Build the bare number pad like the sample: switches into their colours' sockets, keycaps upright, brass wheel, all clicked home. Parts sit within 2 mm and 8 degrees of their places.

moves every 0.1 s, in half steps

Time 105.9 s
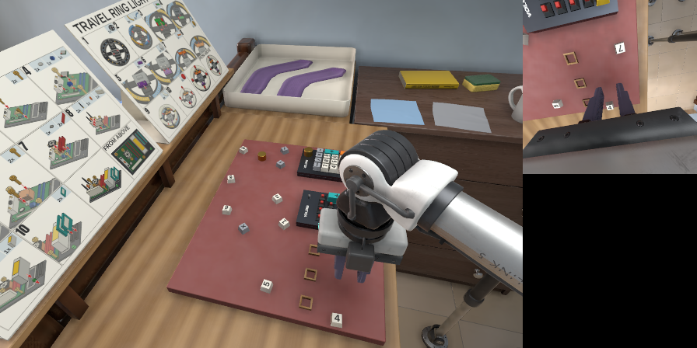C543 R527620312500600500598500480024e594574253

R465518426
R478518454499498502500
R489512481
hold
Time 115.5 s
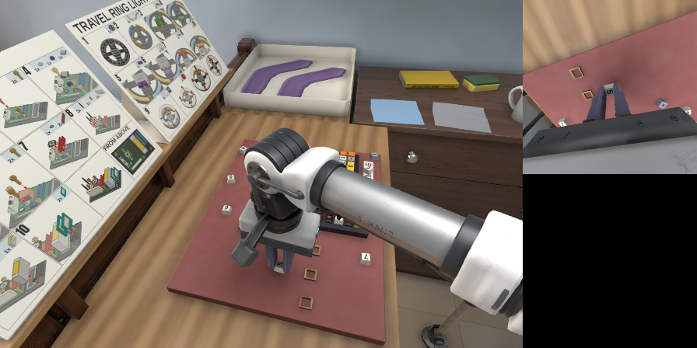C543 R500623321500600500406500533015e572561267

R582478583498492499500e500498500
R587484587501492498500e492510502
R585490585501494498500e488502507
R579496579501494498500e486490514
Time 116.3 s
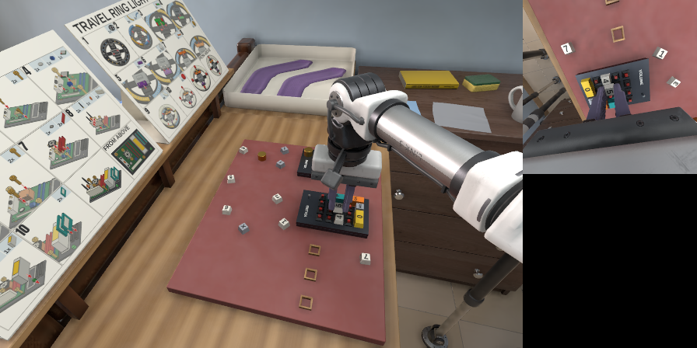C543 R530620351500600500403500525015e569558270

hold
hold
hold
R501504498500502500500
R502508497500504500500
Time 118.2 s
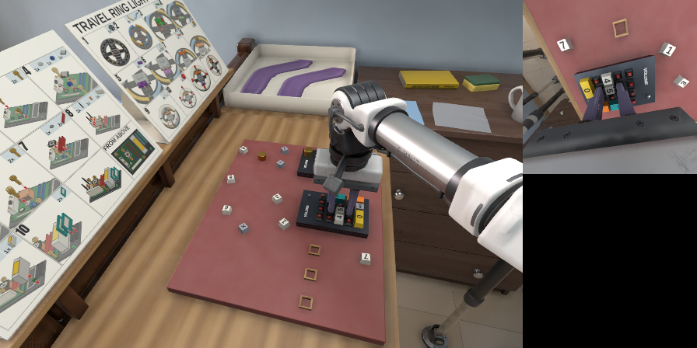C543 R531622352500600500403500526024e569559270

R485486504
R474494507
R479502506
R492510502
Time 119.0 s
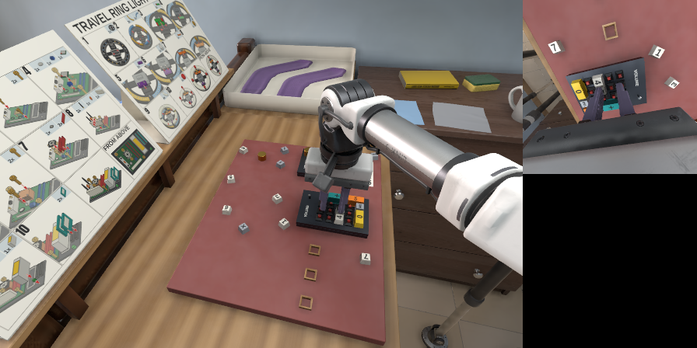C543 R527622353500600500403500526024e566559272

hold
R500506500
R499486502
R489480505501508503500
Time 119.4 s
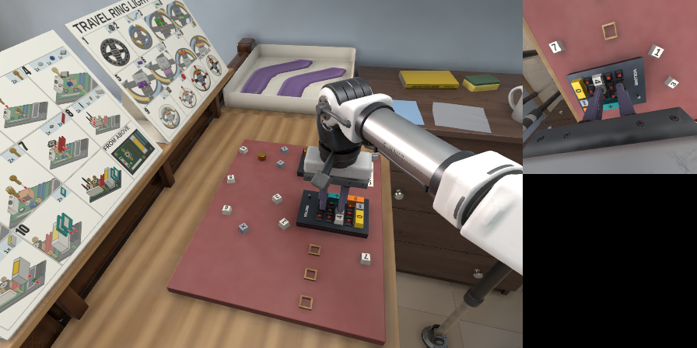C543 R527622353501600500403501526024e566558272

R478480512501518503500
R453490527499534502500
R431496538500548500500e441526542
R411500551500556500500
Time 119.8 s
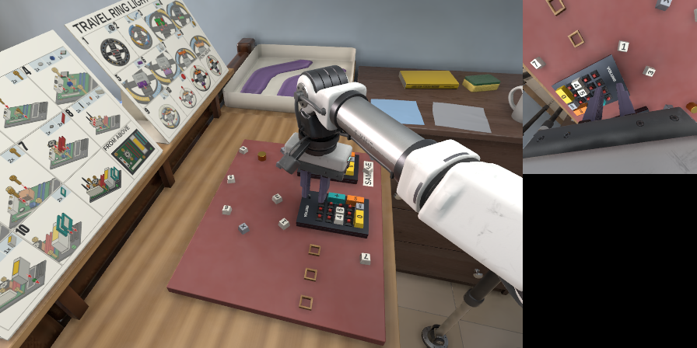C543 R517619359501600500414500551024e559560278

R399502558500558500500
R391504562499558502500
R388504563501558503500
R391506562502558501500
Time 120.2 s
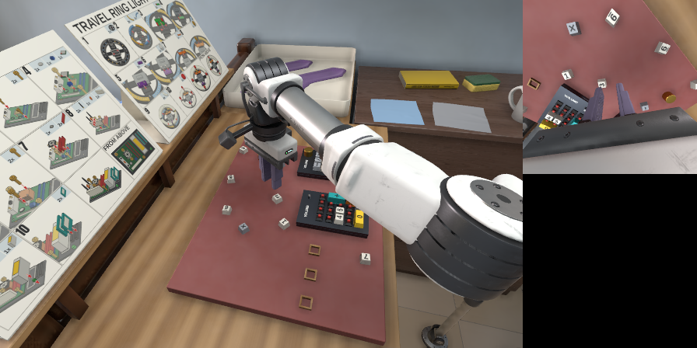C543 R494620371500600500441500581024e544566294

R392508560502558501500
R403512555499558502500
R416514547499554502500
R440514532501542503500
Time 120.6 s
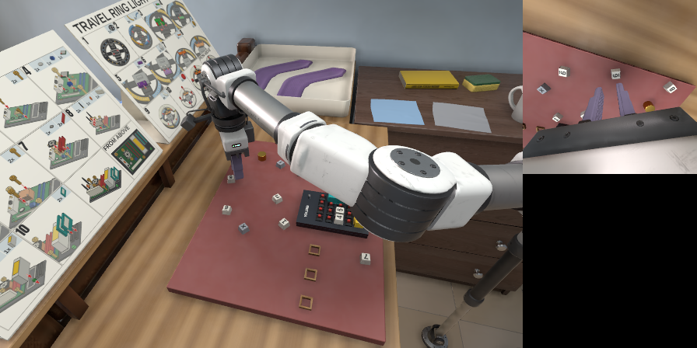C543 R476623382501600499477501597024e535571313

R462514521501528503500
R482508509501514503500
hold
hold
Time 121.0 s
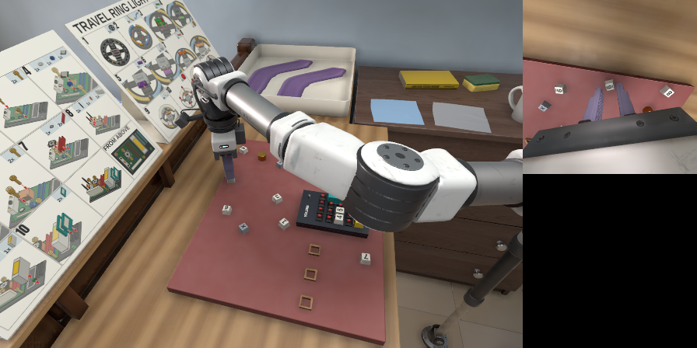C543 R473624384500600500486500599024e533572318

hold
R498510499
R497520501
R497526501
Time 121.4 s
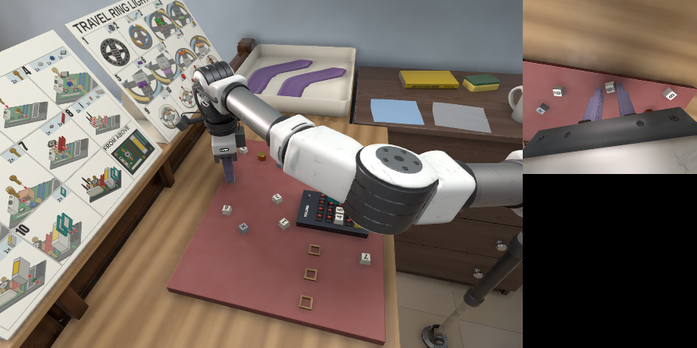C543 R472626384500600500486500599024e533573318

R500524500
hold
R500504500
hold
hold
R500500500500500500476
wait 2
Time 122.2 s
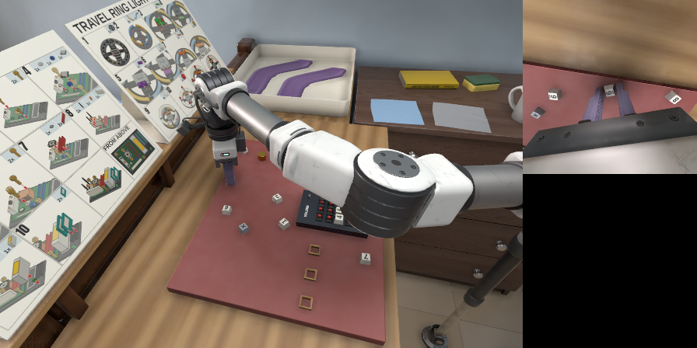C543 R472629384500600500486500599024e533575317

hold
hold
hold
R507494497500506500500
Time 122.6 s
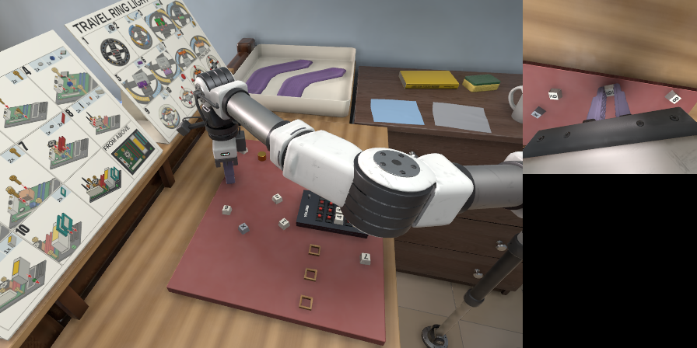C543 R472629384500600500486500599015e533575317

R517480492500520500500
R537468481500544500500
R562468472501570498500
R588472462499588497500
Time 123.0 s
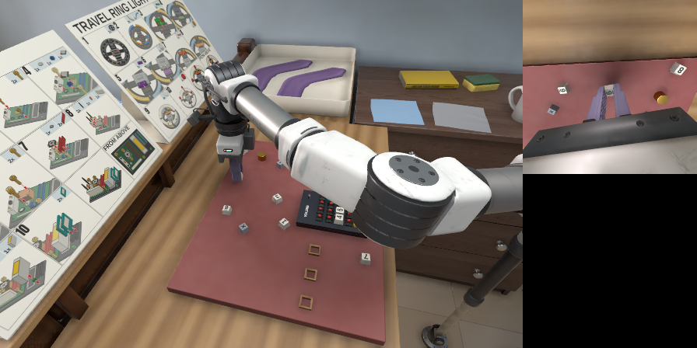C543 R480624381499600500515500599015e535572310

R607476451499594497500e538498410
R618480446499598497500e545502407
R621486444499600497500e548510410
R621488444499600497500e550512418
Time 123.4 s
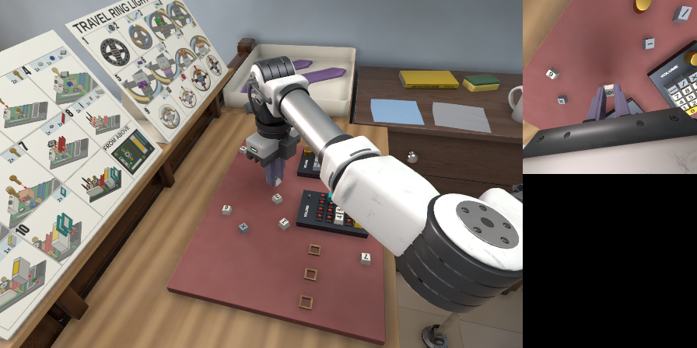C543 R502619370499600500574501567015e544572291

R620492446499598497500e552518422
R614498448499598497500e557504430
R602502455498596496500e555494438
R579506464498582496500e542504456
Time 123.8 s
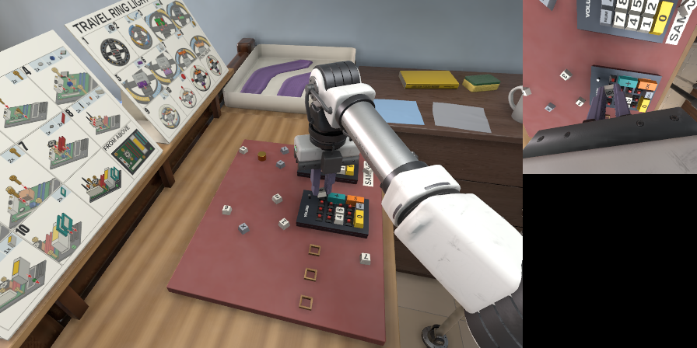C543 R525618360499600500600501504015e556573276

R553510478499560497500e525514473
R528510487501534498500e514518483
R511506495501514498500
R503502499
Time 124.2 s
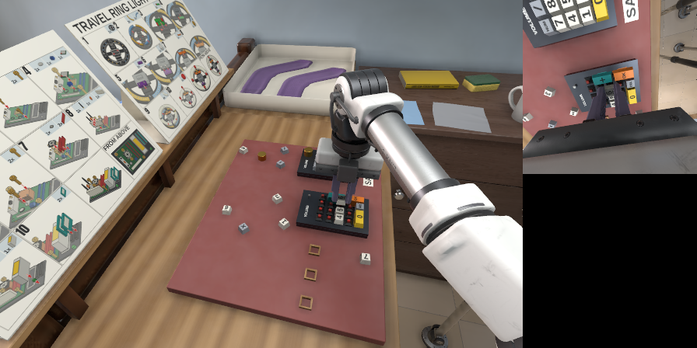C543 R533620356500600500597500475015e559576272

hold
R500500500
R500502500
R500506500500498500500
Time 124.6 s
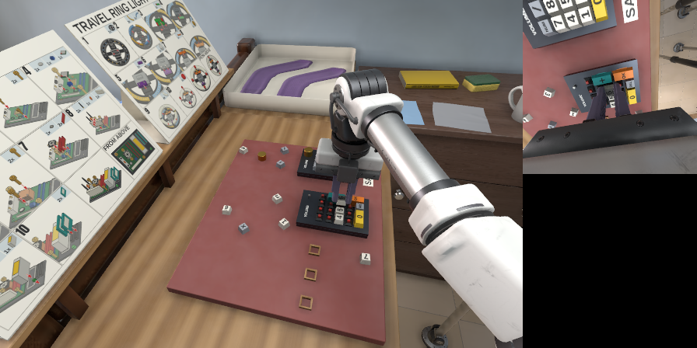C543 R533620357500600500597500475015e559576272

R499512502500496500500
R500516500
R500514500
R500508500
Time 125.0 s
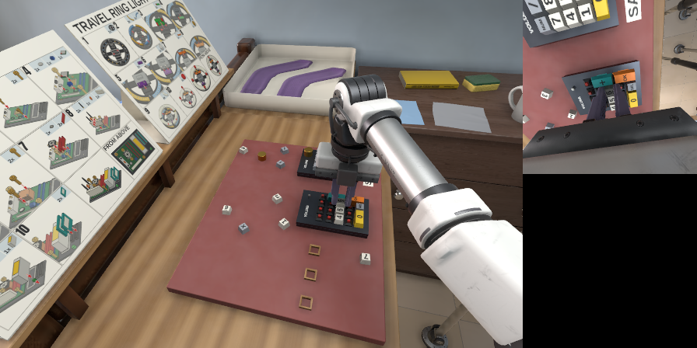C543 R532622357500600501597500477015e559577272

hold
hold
R500502500500500500510
R500502500499500502509
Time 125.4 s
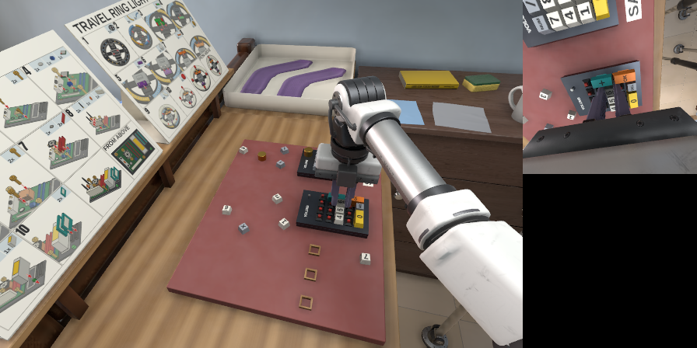C543 R533623357500600500597500477015e559577272

hold
hold
hold
hold
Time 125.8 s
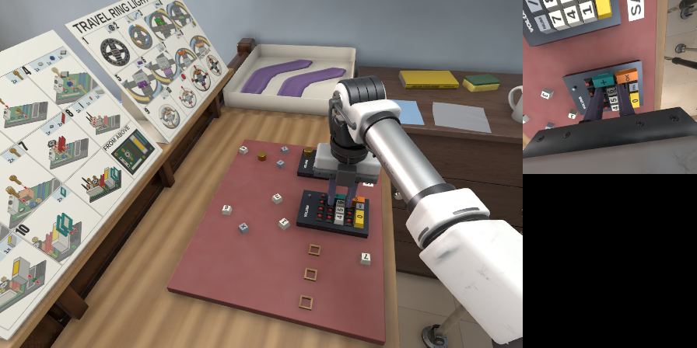C543 R532623357499600500597501477023e559577272

R504498501
R503490499
R494488501
R481490504
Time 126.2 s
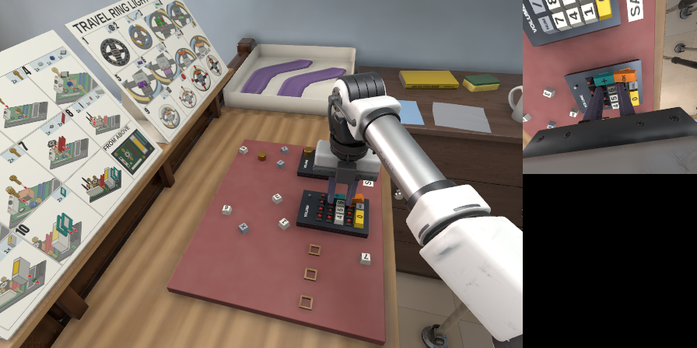C543 R531621357499600500597501477024e559576272

R476498503
R484504502
R496514499
R500528500
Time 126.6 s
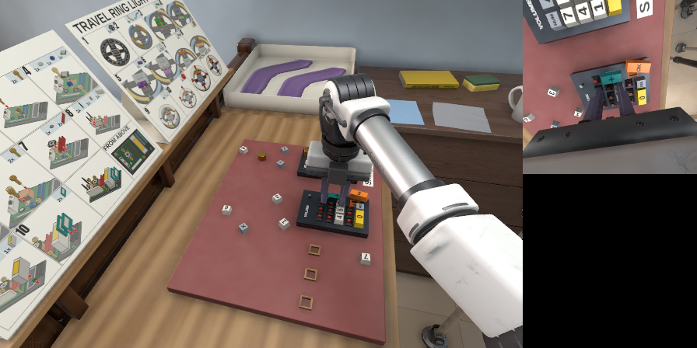C543 R528622357500600500597500477024e558576273

R501530498
R500530500
hold
hold
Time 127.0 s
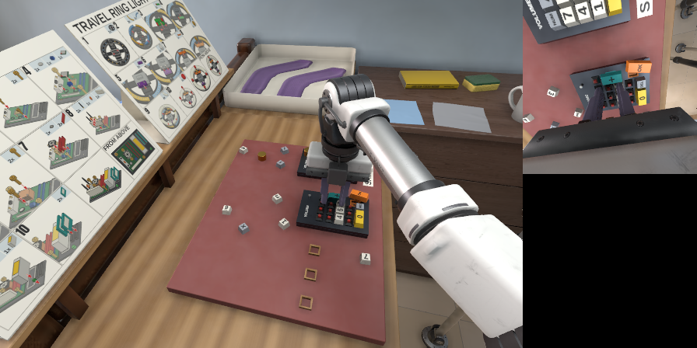C543 R528622357500600500597500477024e557577273

R500506500500500500500
R499486502500498500500
R491478513501486503500
R482480531501470503500
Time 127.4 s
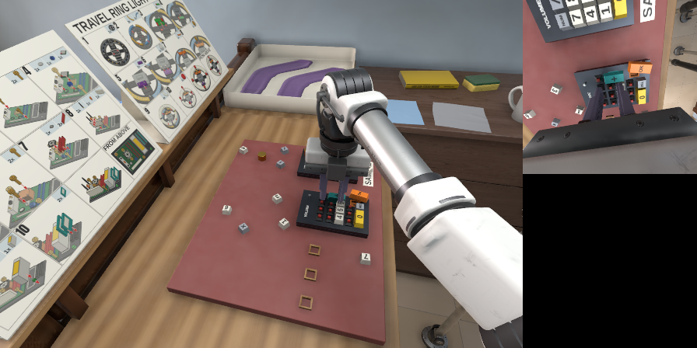C543 R527620359500600500599500483024e557575274

R460490560500452500500
R441498585500438500500
R432502601499432502500
R429506606501430503500
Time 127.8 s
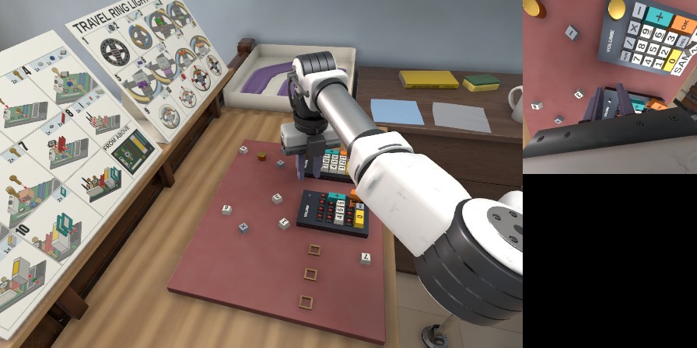C543 R516619376501600499597499526024e546569289

R430512605501430503500
R435516598501432503500
R450518575501444503500
R467520550501458503500
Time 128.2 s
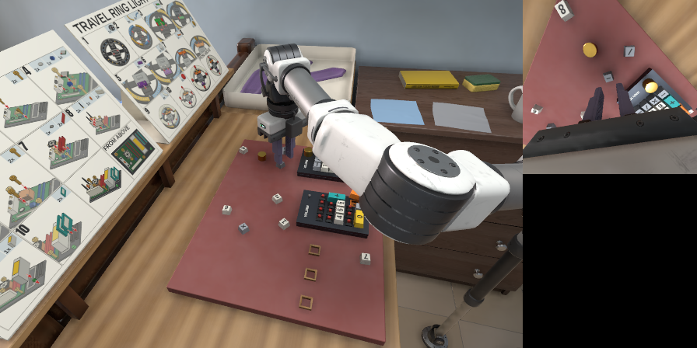C543 R504623394500600499577500564024e537567310

R483514522502476501500
hold
hold
hold
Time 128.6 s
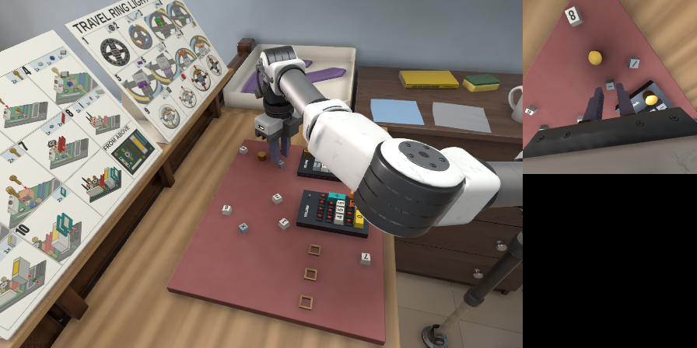C543 R503624396500600500572500570024e536568312

R499510502
R499520502
R500526500500502500500
R500524500
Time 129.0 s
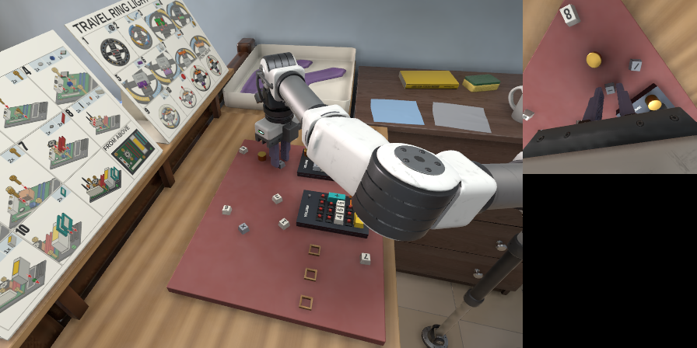C543 R503628396500600500572500569024e535569312

R500516500
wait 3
R500500500500500500476
hold
hold
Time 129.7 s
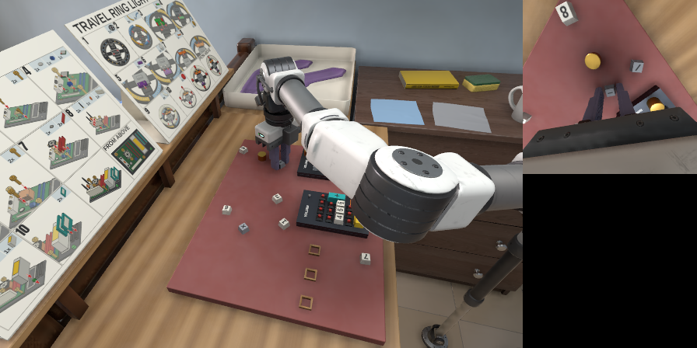C543 R503629396500600500572500569024e535570312

hold
hold
R500504500
R507492490500494500500
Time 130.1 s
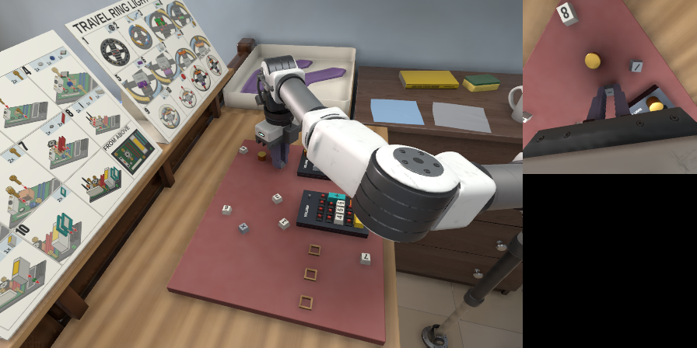C543 R503629396500600500572500569015e535570312

R519468472500482500500
R536452442500470500500
R556454412500460500500
R569468392500452500500e562474392
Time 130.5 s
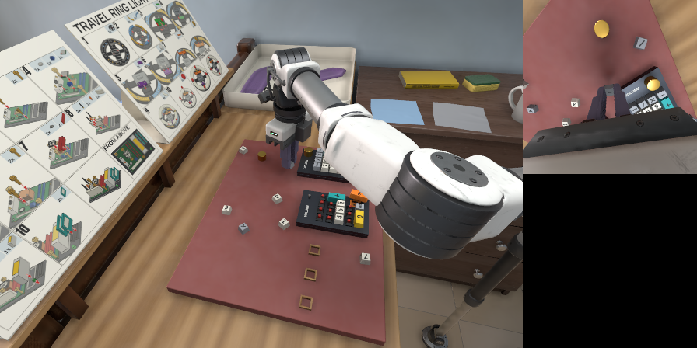C543 R508622388499600500561500579015e541564301

R575480387499450497500
R568494401499454497500
R550508425498462499500
R531512453498474499500
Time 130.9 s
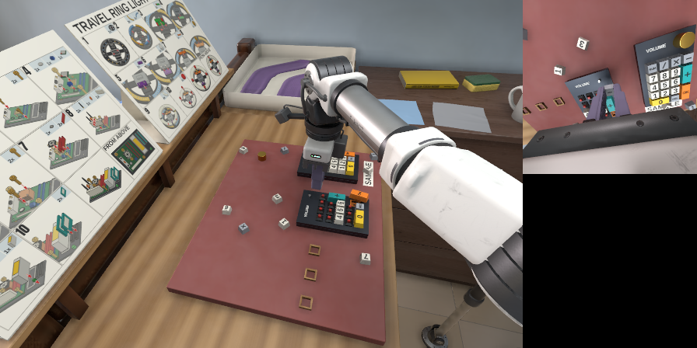C543 R522619367499600500532500595015e555561282

R513508480
hold
hold
hold
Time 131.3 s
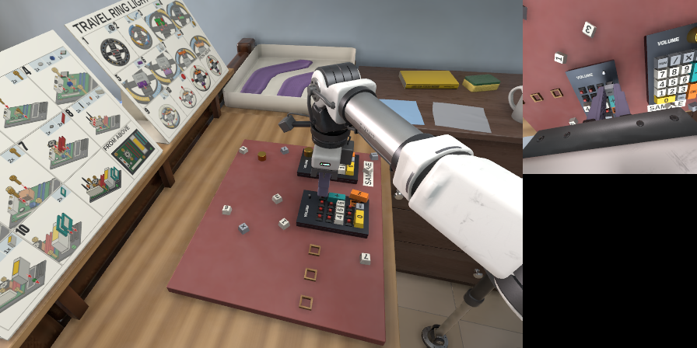C543 R524620363500600500525500597015e557561280

R500504500500498500500
R500508500
R500514500
R500518500
